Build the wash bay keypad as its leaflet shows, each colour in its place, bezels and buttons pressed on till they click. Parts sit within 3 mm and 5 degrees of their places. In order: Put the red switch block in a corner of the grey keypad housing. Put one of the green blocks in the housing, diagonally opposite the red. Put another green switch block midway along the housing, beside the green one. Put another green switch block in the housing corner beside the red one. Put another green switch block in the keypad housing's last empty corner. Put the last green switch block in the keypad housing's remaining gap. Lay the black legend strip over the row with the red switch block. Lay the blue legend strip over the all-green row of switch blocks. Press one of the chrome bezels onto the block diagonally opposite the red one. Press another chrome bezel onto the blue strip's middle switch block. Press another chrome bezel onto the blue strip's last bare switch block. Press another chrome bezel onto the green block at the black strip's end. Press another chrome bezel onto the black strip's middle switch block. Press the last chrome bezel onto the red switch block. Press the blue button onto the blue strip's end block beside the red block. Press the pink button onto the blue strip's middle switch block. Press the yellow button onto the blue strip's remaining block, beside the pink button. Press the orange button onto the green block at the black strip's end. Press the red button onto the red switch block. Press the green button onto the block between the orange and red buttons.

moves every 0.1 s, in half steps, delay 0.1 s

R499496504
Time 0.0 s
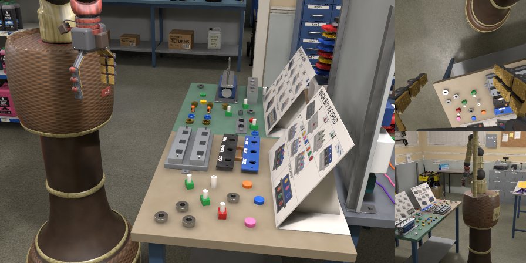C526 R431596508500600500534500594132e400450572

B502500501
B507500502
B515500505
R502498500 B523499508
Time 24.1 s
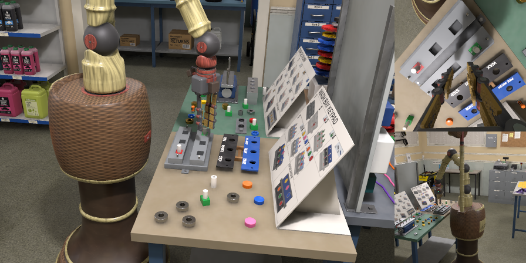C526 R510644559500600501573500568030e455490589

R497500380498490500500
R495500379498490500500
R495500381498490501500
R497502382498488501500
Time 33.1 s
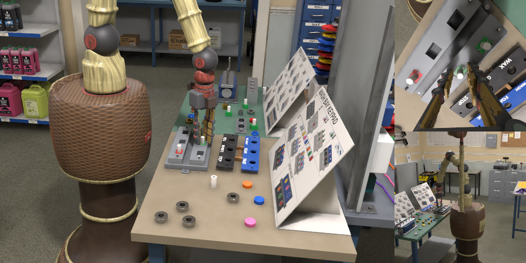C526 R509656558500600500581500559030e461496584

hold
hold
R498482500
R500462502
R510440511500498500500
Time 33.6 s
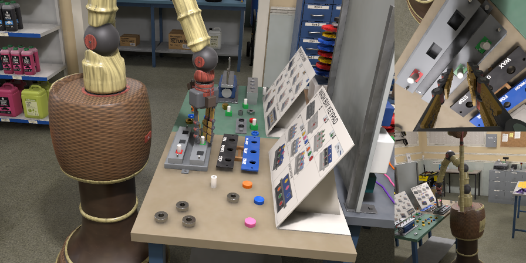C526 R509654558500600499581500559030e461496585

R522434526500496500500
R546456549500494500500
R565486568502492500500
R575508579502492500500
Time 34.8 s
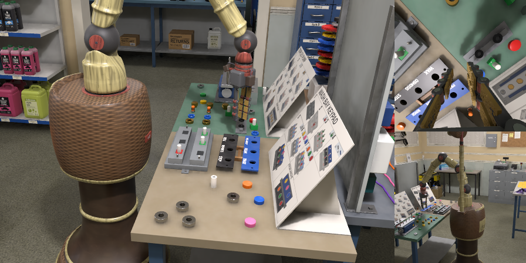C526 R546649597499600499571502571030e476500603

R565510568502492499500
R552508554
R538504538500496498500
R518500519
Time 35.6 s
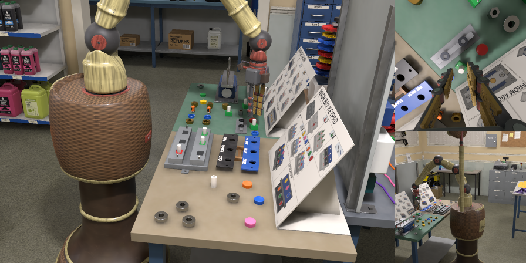C526 R560651611500600500567500574030e486507611

R505516497
R509532496
R507542496
R502534499500500498470
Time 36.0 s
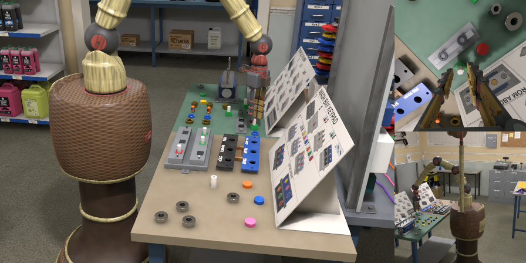C526 R561656611499600500567500574030e488509611

R496520499
hold
hold
hold
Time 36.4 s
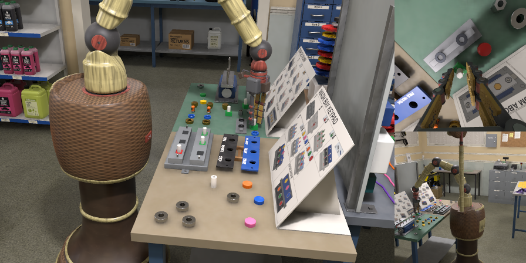C526 R561660611500600500567500574024e491512611

hold
hold
R499498498
hold
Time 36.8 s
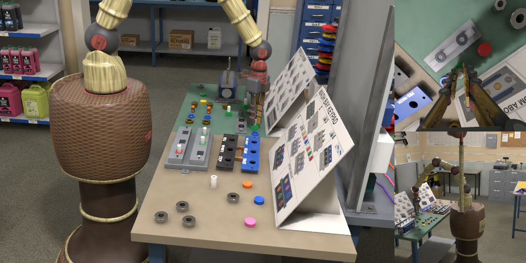C526 R561660611500600500567500574012e491512611

hold
R498498500
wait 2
R498478500
R497456497500498500500
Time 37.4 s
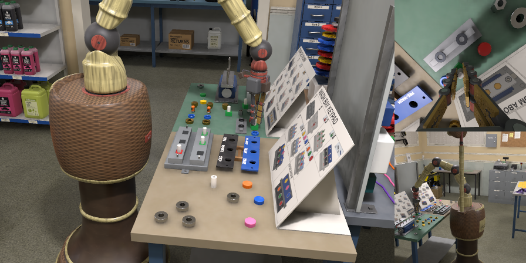C526 R561660611500600500567500574011e491512611

R491430487500494500500
R478422474500488500500
R464434456500478500500
R451460438500466502500
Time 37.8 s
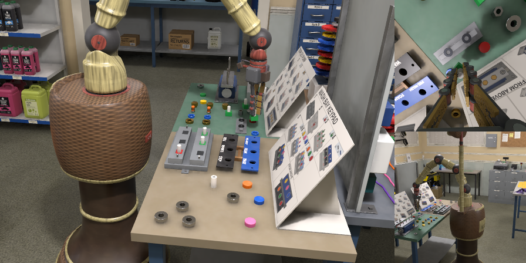C526 R559647608501600500563499578011e484505610

R442480426500460502500
R441486421500458502500
R439484423500458500500
R437484422500458502500
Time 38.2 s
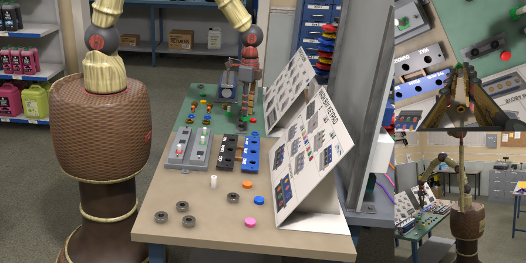C526 R548643593501600501539499592011e476499603

R437484422498458501500
R439486423498458501500
R440488425498458500500
R442488426500458500500
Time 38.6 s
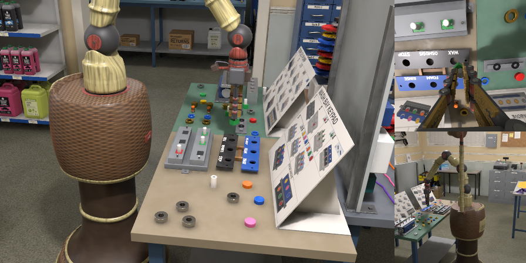C526 R536640578500600501511499599011e468495597

R441490423500458500500
R439492421498458501500
R436496418498458501500
R436498418498458501500
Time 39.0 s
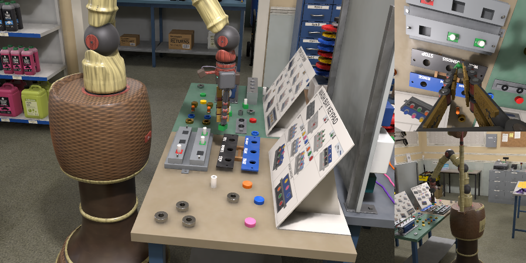C526 R525639563501600501482499598011e461492591

R436502418500460502500
R437504420498460501500
R444510428498460500500
R451518440498464500500
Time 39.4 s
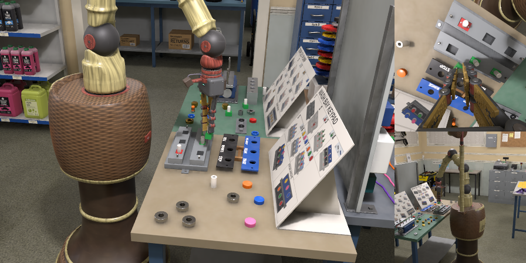C526 R512640546500600501455499589011e455491584

R468530461498476501500
R484538482498488501500
R495528497
hold
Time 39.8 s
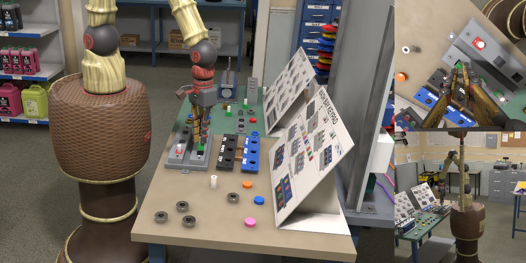C526 R507647539500600501442499581011e456494578

R498496501
R498496501
R498498501500498500500
hold
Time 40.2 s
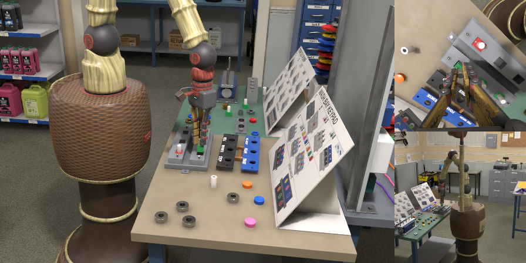C526 R507647539500600500442500581011e456495578

R500498500500500500500
R498498500
R498502501500502500500
R495508503
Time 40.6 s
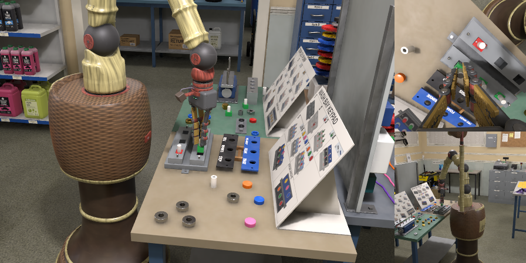C526 R507647539500600501442499581011e456495577

R498512501
R498518501
R498522501
R498524501
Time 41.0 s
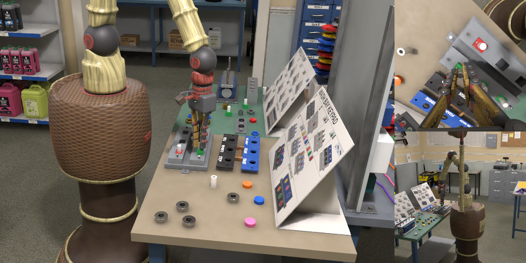C526 R506651539499600501442499581011e458496576

R498520500
R498514501
R498506501
hold
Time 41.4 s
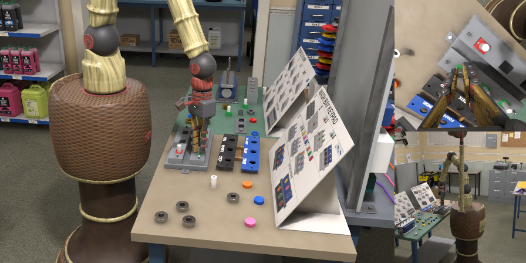C526 R506655539500600501442499581011e460499574

hold
R498502501500500500519
hold
hold
hold
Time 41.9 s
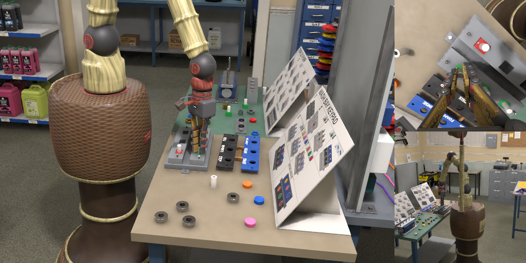C526 R506655539500600500442499581013e460499574

hold
hold
hold
hold
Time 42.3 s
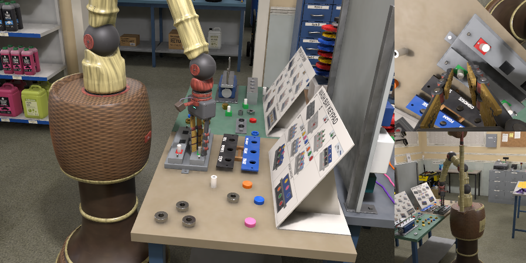C526 R506655539500600500442499581030e460499574

R500478500
R501458504
R508440527
R512440559
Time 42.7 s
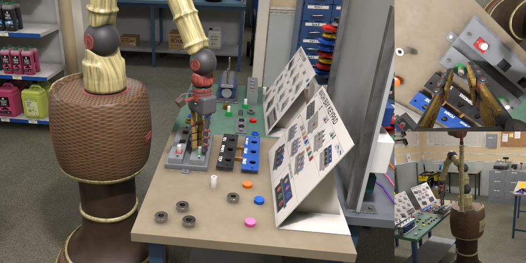C526 R507651540500600500442500581030e458497576

R523458588
R529484608
R531502617
R532502617
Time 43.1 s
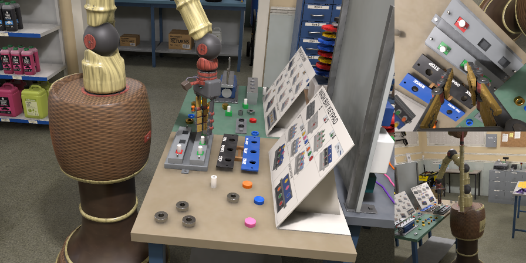C526 R511644558500600500442500582030e456492586

R532500617
R530500619
R530502619
R530504619
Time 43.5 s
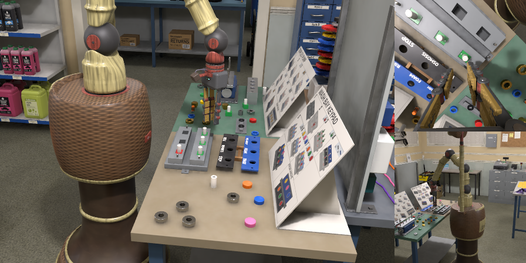C526 R518645581499600499442500582030e458491597

R532506617
R531508617
R531508615
R531510615
